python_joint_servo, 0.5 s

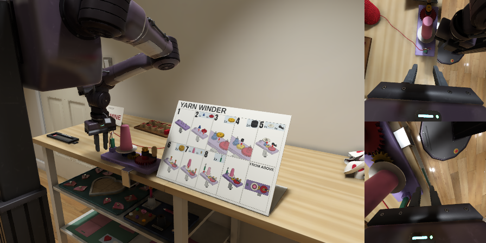R joints 70 -12 -113 87 -63 -21 109, 267 156 76, 3 13 -99, -98 20 0, 22. L joints 73 87 -90 128 -63 3 44, 338 258 209, 3 -34 -94, -100 -8 0, 40. Torso joints 853. Base. Camera -313 -759 482, 74 61 -28, 64 -77 -2
right.servo_j([1.228, -0.214, -1.964, 1.521, -1.100, -0.372, 1.905])
right.gripper.move(0.022)
left.servo_j([1.276, 1.510, -1.564, 2.242, -1.107, 0.047, 0.774])
left.gripper.move(0.040)
torso.move(0.853)
base.move(0.000, 0.000, 0.000)

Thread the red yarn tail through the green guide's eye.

right.servo_j([1.385, -0.094, -1.856, 1.845, -1.241, -0.326, 2.108])
right.gripper.move(0.048)
left.servo_j([1.278, 1.509, -1.562, 2.244, -1.111, 0.049, 0.777])
torso.move(0.852)
